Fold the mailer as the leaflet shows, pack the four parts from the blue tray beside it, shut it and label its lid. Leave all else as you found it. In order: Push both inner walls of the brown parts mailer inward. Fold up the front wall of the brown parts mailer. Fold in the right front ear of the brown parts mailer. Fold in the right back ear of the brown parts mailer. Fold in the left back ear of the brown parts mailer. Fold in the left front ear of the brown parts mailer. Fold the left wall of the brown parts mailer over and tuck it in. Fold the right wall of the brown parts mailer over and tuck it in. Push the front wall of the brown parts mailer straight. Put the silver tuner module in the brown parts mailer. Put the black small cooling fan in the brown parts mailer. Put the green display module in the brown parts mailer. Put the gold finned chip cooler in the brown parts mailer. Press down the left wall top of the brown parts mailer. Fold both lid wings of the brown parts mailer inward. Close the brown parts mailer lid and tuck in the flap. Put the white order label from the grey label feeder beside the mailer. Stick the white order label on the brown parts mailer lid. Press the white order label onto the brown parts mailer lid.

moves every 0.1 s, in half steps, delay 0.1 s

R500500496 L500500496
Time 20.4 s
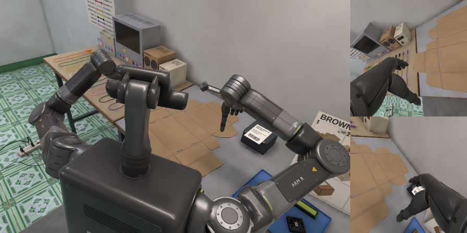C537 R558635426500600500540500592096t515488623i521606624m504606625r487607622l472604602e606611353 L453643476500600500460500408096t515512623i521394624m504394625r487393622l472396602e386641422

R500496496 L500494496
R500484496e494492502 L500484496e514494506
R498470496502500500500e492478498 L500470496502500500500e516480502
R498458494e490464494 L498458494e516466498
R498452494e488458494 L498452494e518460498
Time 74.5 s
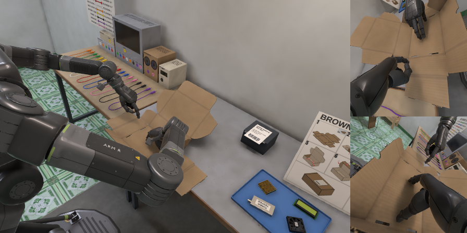C537 R491683429499600504441496580096t515487623i524606624m506608625r490540566l478539560e500614336 L452673484492600503404492525000t533422594i529390621m505460564r490462559l478463555e358613490

Rt499510503m499498502 L528530585500492498500
L553532559
L567532529500498500500
Rm499497502 L562520497
L539506465e520500494
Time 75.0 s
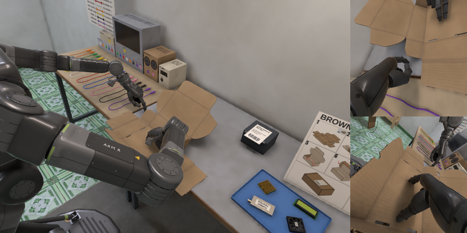C537 R491683430499600504441496580096t515487623i524606624m506608625r490540566l478539560e500614336 L461681503493600501402493520000t533422594i529390621m505460564r490462559l478463554e373615486

Rt499511503 L503490450e474494511
L473476451
Rm499496501 L459468455
L465466447
Rm499495502 L483464440
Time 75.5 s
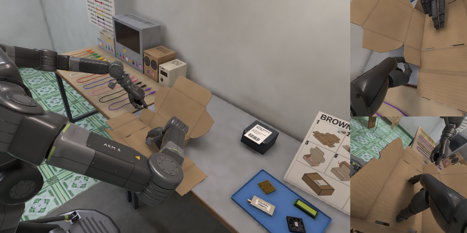C537 R491683430499600504441496580096t515487623i524606624m506608625r490540566l478539560e499614336 L458676492494600502402493519000t533422594i528390621m505460564r490462559l478463554e363612489

L503466434
Rt499512503 L521474434i501500500
Rm500495502 L537484437
Rm500494502 L549496445
Rt499513503 L559510455i502499500
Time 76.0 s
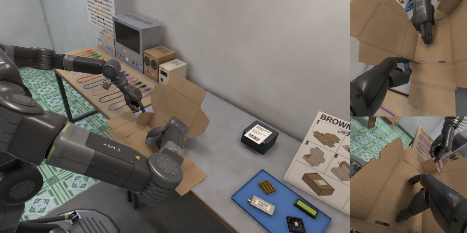C537 R491683430499600504441497580096t515487623i524606624m506608625r490540566l478539560e499614336 L460669478493600502402493519000t533422594i528391622m505460564r490462559l478463554e365612489

L563524467
Rm499493502 L562536477i501498499
L556546489
L546554495i500498499
Rt499514504m500492503 L516528502i500498499
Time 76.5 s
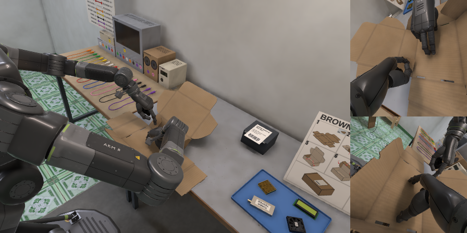C537 R491683430499600503441497580096t515486622i524606624m506608625r490540566l478539560e499614336 L476676470493600501402493520000t533422594i530391621m505460564r490462559l478463554e382617480

L474478505e461486529
Re500502514 L436446511502498498500
Rt499514504 L410448520500494496500
Rm499491502 L396474520498488492500i499501501
Rt498514504 L388494512498480484500
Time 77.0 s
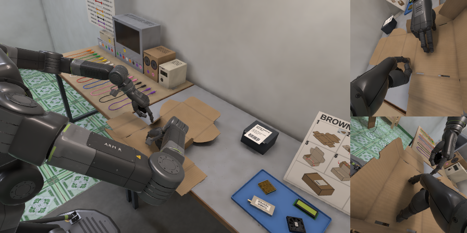C537 R491683430499600504441496580096t515487623i524606624m507608625r490540566l478539560e500613336 L466670472495600502402495518000t533422594i530389621m505460564r490462559l478463554e370614487

L382506502498474480500
Rt498515504 L380510498498472478500
L384516492498474480500
Rm499491503 L390526482498482486500
Rt499516504 L399538472500490492500
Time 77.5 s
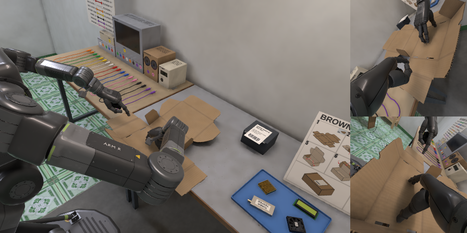C537 R490683430499600504441496580096t515487623i524606624m506607625r490540566l478539560e500613336 L434671472513599501401514495000t533422594i529390622m505460564r490462559l478463554e327614485

L407550464
Rm500490502 L419552454
L433546445
Rm500489502 L451538439
L471532437
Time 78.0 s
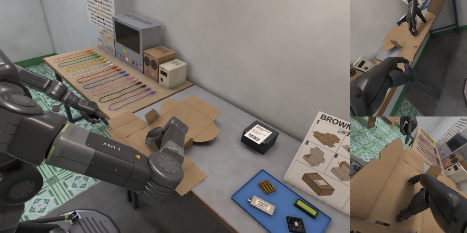C537 R491683430499600504441496580096t515487623i524606624m506608625r490540566l478539560e500613336 L414681462516599502402516492000t533422594i529390622m505460564r490462559l478463554e312614478

L501522440
Rm500489502 L531510449
L553496475
Rm500488502 L556484515
L555474539500500502500e537484533
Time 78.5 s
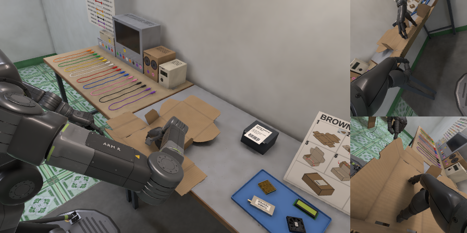C537 R491683430499600504441496581096t515487623i524606624m506608625r490540566l478539560e500613336 L415685449516599502402516492000t533422594i529390622m505460564r490462559l478463554e313623472

L557464539498500504500
L560458523498500508500
Rt500516504m500488503 L564454505498500514500
Rm500488503 L564454485498500520500i500499499
Rm500487503 L561458469498500524500
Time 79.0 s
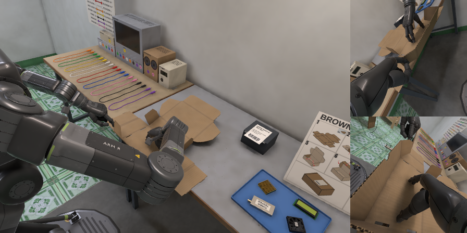C537 R490683430499600504441496580096t515487623i524606624m506607625r490540566l478539560e500613336 L430674456508600501401508492000t533422594i528392622m505460564r490462559l478463554e333624481

L555472455498500524500i501497499
L551488445498500520500i501497499
L543508437498500514500
L531526435i501498499
L517540440
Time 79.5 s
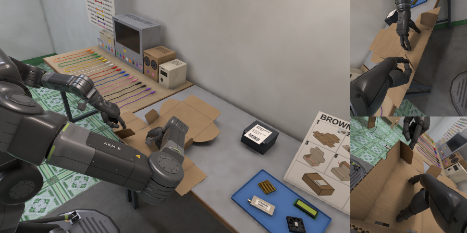C537 R491683430499600504441496580096t515487623i524606624m507607625r490540566l478539560e500613336 L442670443492600499401492492000t533422594i528390621m505460564r490462559l478463554e355631477

L503550448i501499499
Rt499517503m500486502 L498526480e488504496
L501480530t500500501i500501500
L493454570500500498500i501501501
Rt499517504m500485503 L474462585500500492500
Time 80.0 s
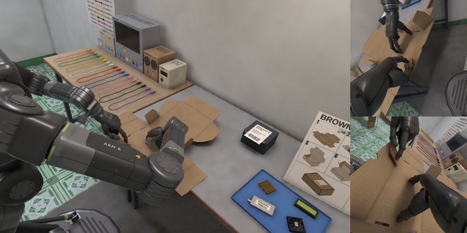C537 R491683430499600504441496581096t515487622i524606624m506607625r490540566l478539560e500613336 L442673439492600500401492492000t533422594i529389620m505460564r490462559l478463554e354631477

L452496575502500484500i500501501
Rt499518504 L433532549503496474500
L424560518503494470500
Rt499518504 L420576492503494470500
L437570463502496476500
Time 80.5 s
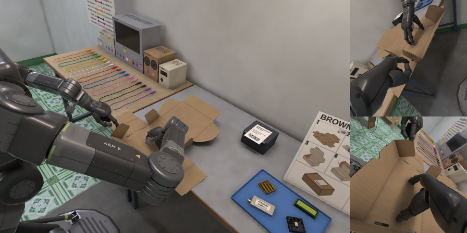C537 R491682430499600504441496580096t515487623i524606624m507607625r490540566l478539560e500613336 L429676452509600501401509489000t533422595i529390621m505460564r490462559l478463554e330626478

Rt499518504m499485502 L469552433502498486500
L506532418502498494500
L536516421
Rm500485502 L549500445
Rt500518504 L552482477
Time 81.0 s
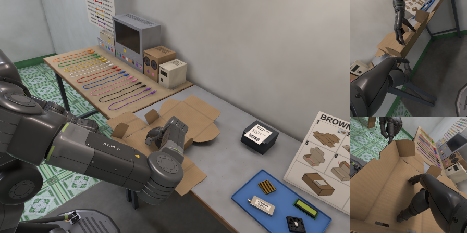C537 R490682430499600504441496580096t515487623i524606624m506607625r490540566l478539560e500613336 L424687437521598503403521487000t533422595i529390621m505460564r490462559l478463554e320636463

L544470505e532498521
L538464519
L528470519
Rt500517504 L516484512
hold
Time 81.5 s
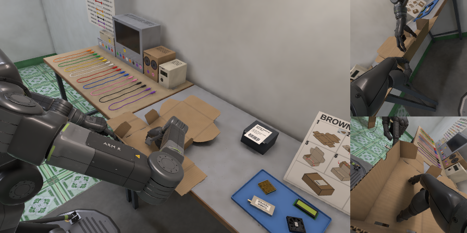C537 R490683430499600504441496580096t515487623i524606624m506607625r490540566l478539560e500613337 L433680436521598503403521487000t533422595i529390622m505460564r490462559l478463554e330639465

Rt500516504
hold
L512496508
L526488521i499499499
Rm500485502 L511486528
L465496525
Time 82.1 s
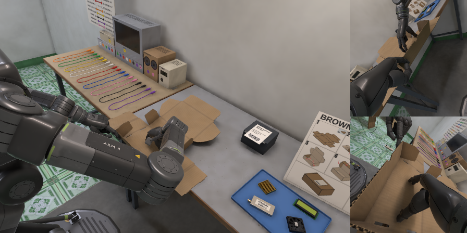C537 R490683430499600504441496580096t515488623i524606624m506606625r490540566l478539560e500613337 L436678439520598503403521488000t533422595i529392622m505460564r490462559l478463554e332638466

L429502527500496496500
L423502540500492492500
Rt500515503 L433498555502488486500
L445494569504486480500
L452492573506484478500i501500501e412432492
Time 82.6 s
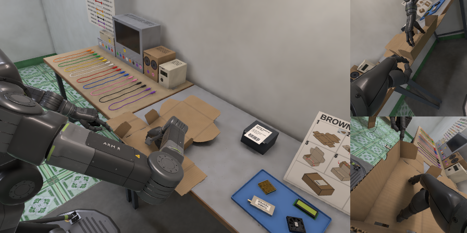C537 R490683430499600504441496580096t515487623i524606624m506606625r490540566l478539560e500613336 L421677448526596505405526483000t533422595i528390621m505460564r490462559l478463554e314627468

L454492577506482478500
L465494561504484482500
Rt500516504 L485500532i500501500
L500502510
Rt500515504m501486503 L506502502502500500500
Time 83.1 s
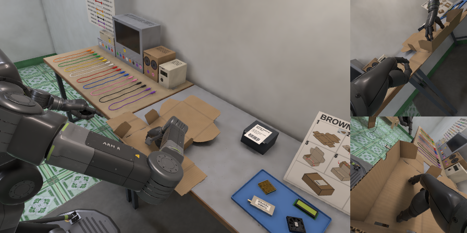C537 R490683430499600504441496580096t515487623i524606624m506606625r490540566l478539560e500613337 L410674464540591512413542473000t533422595i529390622m505460564r490462559l478463554e298617464

Rt500514503
Rt500513503
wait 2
Rm500486502
L508500500
Rt499512503
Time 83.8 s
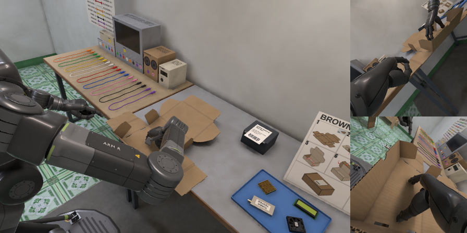C537 R490682430499600504441496580096t515487623i524606624m507606625r490540566l478539560e500613336 L410674464540591513414542473000t533422595i529390621m505460564r490462559l478463554e298617464

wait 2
Lt500502502
Rm500487502 Lt499515515i498501501m500502512
Lt493547530i496502502m500490540r500500502l500500501
Lt488573528i495506503m500459557r500500503l500499503
Lt487567515i497504502m501435546r500498506l501499503
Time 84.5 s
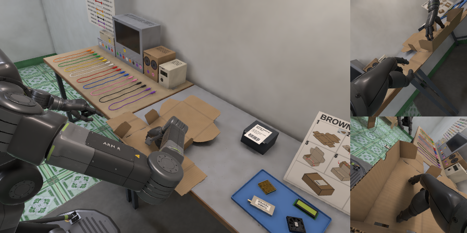C537 R490682430499600504441496580096t515487623i524606624m507606625r490540566l478539560e500613336 L411674464541591513414543473010t530450618i526391623m505459592r490462560l478463555e298617464

Rt500512503 Lt488548499m501444521l501499504
Rm499487502 Lt492524495
Lt496511497m500490499
Lr500499501l500499501
Rm500488502
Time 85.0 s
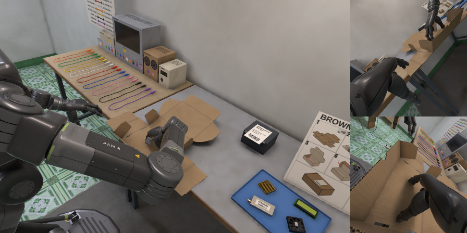C537 R490682430499600504441496580096t515487623i524606624m506606625r490540566l478539560e500613336 L411674464540591513414543473096t515512623i524395624m506394626r490460565l479461559e298617464

hold
Rt500511503
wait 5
Rm500489502 Le500484514
Le507474528
Le511468536
Le513468534
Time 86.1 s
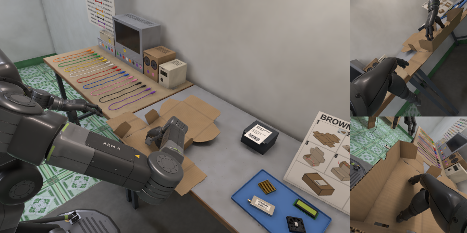C537 R490683430499600504441496580096t515487623i524606624m506606625r490540566l478539560e500613336 L411674464541591513414543473096t515512623i524395624m506394626r490459566l479461560e300614469

R502530490 Le513468534
Le515468534
Le515470530
Le515470528
Rt500510502 Le513470526
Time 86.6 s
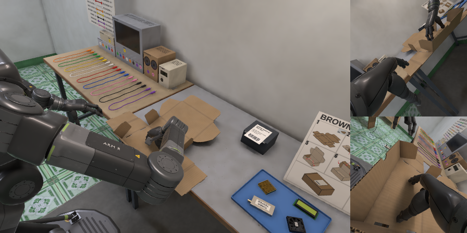C537 R490683430499600504441496580096t515487623i524606624m506606625r490540566l478539560e500613336 L411674464541590513414543473096t515512623i524395624m506394626r490459566l479461560e305608477

Rm500490502 Le514474524
Le512474522
Le514474522
Le516472522
Le514472522
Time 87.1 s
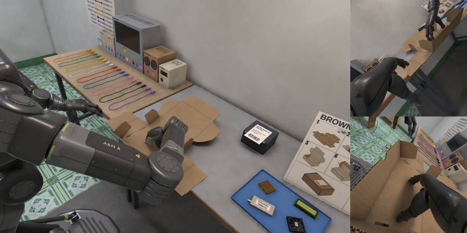C537 R490683430499600504441496580096t515487622i524606624m506606625r490540566l478539560e500613336 L411674464541590513414543473096t515512623i524395624m506394626r490459566l479461560e309605482

Rt500509502 Le516476518
L506502500e518478518
Le518476518
Rt500508502m500489503 Le518476518
L508504502502492496500t500495501i500509501m500505499e518492512
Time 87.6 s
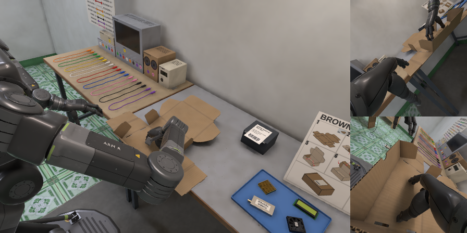C537 R490683430499600504441497580096t515487622i524606624m506607625r490540566l478539560e500613337 L411674464541590513414543473096t515512623i524395624m506394626r490459566l479461560e315600487

L514506504508482488500t500489501i500515501m500511499e520520502
L518510506514476480500t500488501m500512500e522542494
L520512508516472478500t500494500i500505500m500506500
L520512508518472478500t500495500i500501500m500505500
Rt499508502 L520512508518472478500t500493500i499504500m500504500l500500499
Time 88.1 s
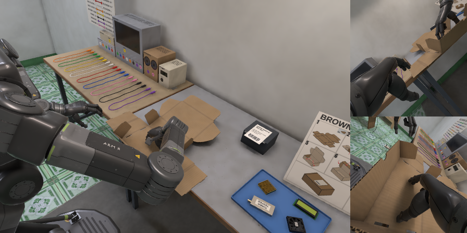C537 R490682430499600504441496580096t515487622i524606624m506606626r490540566l478539560e500613336 L414676466549582529426557463078t515500624i524409625m506406625r490459566l479461560e323607488

L520512508516472478500t500497500i500501500m500502500
Rt499507502m500490502 L520514510516470478500m500501500
L520514510518470478500i500498500l501500500
L520514508518472478500
Rt500507501 L526514509516472478500e541550467
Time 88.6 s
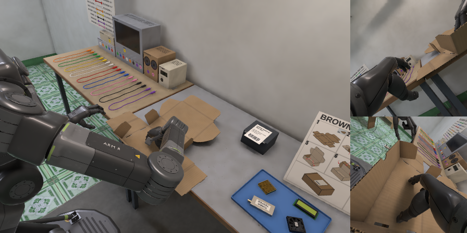C537 R490682430499600504441496580096t515486622i524606624m506606625r490540566l478539560e500613336 L418678469554565553450576458072t515496624i524410625m506409625r490459566l479461559e333623481

L534514515516474478500
L540514519514480482500
Rt499506501 L544514521510490490500
Rm499490502 L548510523506496496500
L551508525506500498500
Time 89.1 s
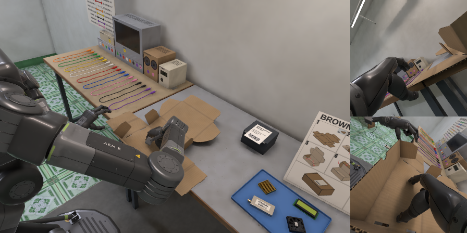C537 R490682430499600504441497580096t515487622i524606624m507607625r490540566l478539560e500613337 L427680474553550569470587461072t515497624i524410625m506409625r490459566l479461559e344635473

L544498521504502498500
L534476515e508482518
L526452509498504502500e497470532
L518436502494506506500e485462538
L518430494490506508500e479460536
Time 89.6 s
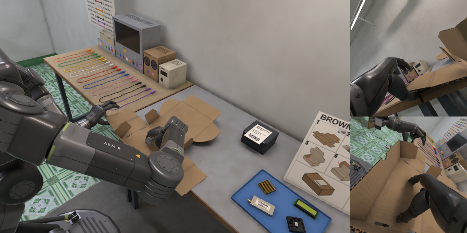C537 R490682430499600504441496580096t515486622i524606624m506606625r490540566l478539560e500613337 L436674478554549568469587462073t515498624i524410625m506409625r490459566l479461559e349633475

L522426490488506510500t500499500e483460534
L528430481488508510500e489464530
L534434477486510512500e497468526
L541438473486510512500e508470522
L547446467486510514500t500498501e520476518
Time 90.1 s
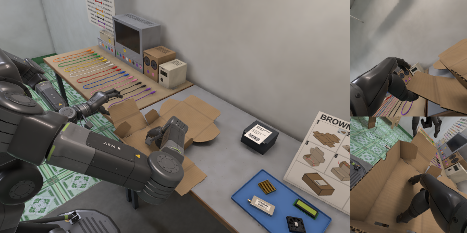C537 R490682430499600504441496580096t515486622i524606624m506606625r490540566l478539560e500613337 L441656474554561558459579455074t515498624i524409625m506409625r490459566l479461559e348625482

Rt500506501 L553454463484508516500e532484511
L557462461480508518500e542486509
Rm500491502 L559472463478506522500
L559482465477504526500t500498500
L557492467473500527500
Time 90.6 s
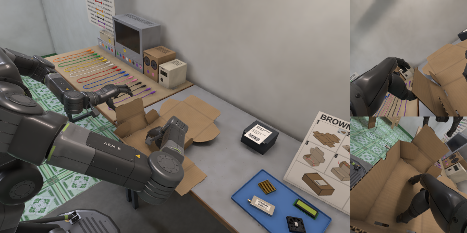C537 R490682430499600504440496580096t515486622i524606624m506606625r490540566l478539560e500613337 L454647464546577544444563447073t515497625i524409625m506409625r490459566l479461559e361622484

L553500471473494527500
L547506473475488527500t501500500e560496481
L542510477476480522500e559500475
L536514483478474518500e553506469
L528520487480468516500e545514465
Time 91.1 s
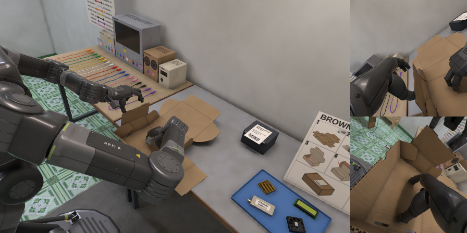C537 R490682430499600504441497580096t515486622i524606624m507606625r490540566l478539560e500613337 L465648457524593527439536429072t514496625i524409625m506409625r490459566l479461559e379621478

L522522492484466512500t502500500e537514463
L518526494488464508500e531516463
L514528496490462506500e525516465
L512528498490460504500t503501500
L510528500490462502500
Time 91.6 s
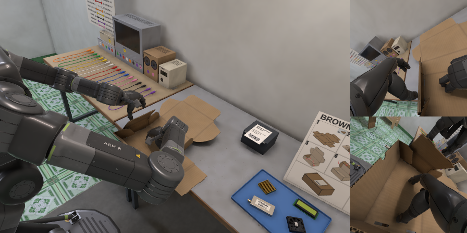C537 R490682430499600504440497580096t515486622i524606624m506606625r490540566l478539560e500613337 L468653455508598519462521410072t514496624i524409625m506409625r490459566l479461559e392625467

L508528498492466502500e528468507
L504528500494466502500t503501500e539424537
L500528506496464502500e543412537
L498532502498462502500e538428517
L496532498506462502500t504501500e544434501
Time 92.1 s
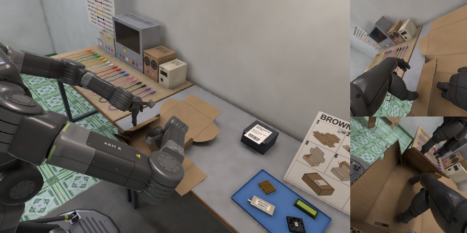C537 R490682430499600504440497580096t515486622i524606624m506606625r490540566l478539560e500613337 L468659455502599515492515401073t514497624i524409625m506409625r490459566l479461559e402615467

L492524502510466502500e536438499
Rt499506501 L484494520498478500500t503500500e507432532
L475474541480492498500e467428571
L459470563472498499500t502498500e432436595
L447482571470500499500t501498500e406460596
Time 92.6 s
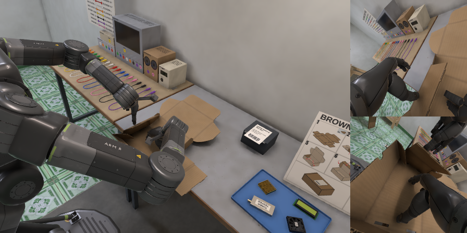C537 R491682430499600503441497580096t515487622i524606624m506607625r490540566l478539560e500613337 L463658459500600509512509401074t517498624i524409625m506409625r490459566l479461559e408598471

L442496575474500499500e394480586
L442504577480502498500t499500500e393488572
L442510575484502498500t498500500e393492560
L445510569484500500500e399496548
L467508541e433496529
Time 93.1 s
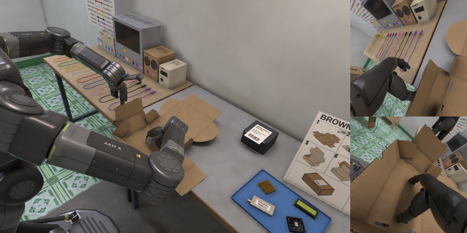C537 R490683430499600504441497580096t515486621i524606624m506606625r490540566l478539560e500613337 L446657479502599488511488401073t516497624i524409625m506409625r490459566l479461559e381591492

L490506514496500500500
Rt499506502 L504502500
hold
L504496500502502500500t499496500i500503500m500503500
Rm499491503 L504472500504516500500t499490500i500509500m500509500
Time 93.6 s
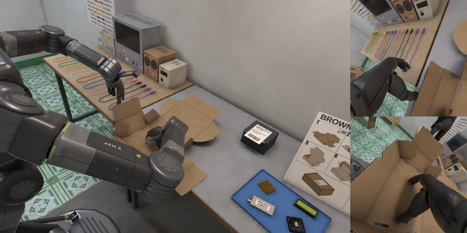C537 R490683430499600504441496580096t515486622i524606624m506606625r490540566l478539560e500613337 L445658481502599486511486402072t516497624i524409625m506409625r490459566l479461559e378591493

L504444498506530500500t500487500i500512500m500512500
L506434494506538500500t500488500i500512500m500512500
L510440490506540498500t500499500i500503500m500504500
Rm499492502 L514456484506540498500t500491499i500505499m500504499r500500499l500500499e472466513
Rt499506501 L518466480508540498500t500501500i500502500m500502500r500500501l500500501e480472508
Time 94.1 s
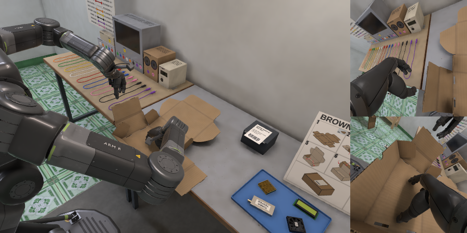C537 R490682430499600504441496580096t515486622i524606624m506606626r490540566l478539560e500613336 L445644480500600491483491402047t515484624i524422625m506422625r490459566l479461559e375584495

L523480474508540500500t500497500i500505500m500504500r500500501l500500501e490482504
L525490469506540500500i500500501m500501501e490488504
L527496469506540498500t501484497i499507499m500506499r500500498l500500498
L529498473504538498500t500499500i500501500m500501500r500500499l500500499
Rm500492502 L532502477504540498500t500495499i500504499m500503499
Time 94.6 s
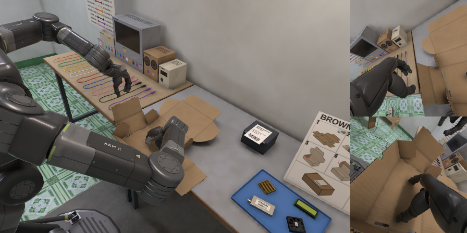C537 R490682430499600504440496580096t515487622i524606624m506606625r490540566l478539560e500613337 L451640473499600498449498414030t515474623i523429625m506428625r490459565l479461559e375579496

L532504483502540498500t500506502i501498501m501499501r500500501l500500501
L532508489500540498500
L534508497498540498500m500499501
L536510501498540500500t500501500e478496506
L536508503498540500500e480492506
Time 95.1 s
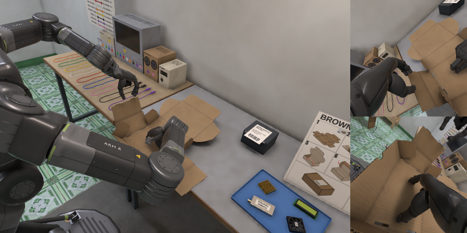C537 R490682430499600504441496580096t515486622i524606624m506606625r490540566l478539560e500613337 L459641470500600499420499440036t515479625i524427626m506427626r490460566l479461560e374579496

L536508503496540498500
L536510503496540498500
L536510503496540500500
L536510503498540500500
Rm499492502 L536510503498540498500
